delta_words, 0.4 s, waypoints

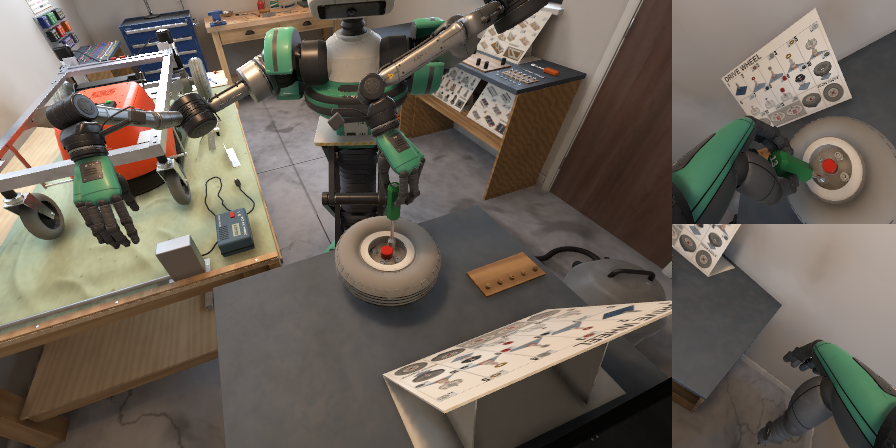R -448 409 471, 0 100 0, 39 0 -92, 95, tips 15 -8 124, 21 102 126, 4 102 125, -12 103 122, -27 100 104. L 98 435 538, -1 100 0, -59 -1 81, 24, tips 15 -26 124, 24 -65 126, 6 -65 125, -10 -40 63, -21 -39 57. Base. Camera 690, -5 69 73, 100 7 0

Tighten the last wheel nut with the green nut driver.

R right 0 tipaway 0 open 1t500499500i500501499m500500500l500501499 L up 12 close 15t502483496i499510497m500508497r500500495l501499497 B500500500
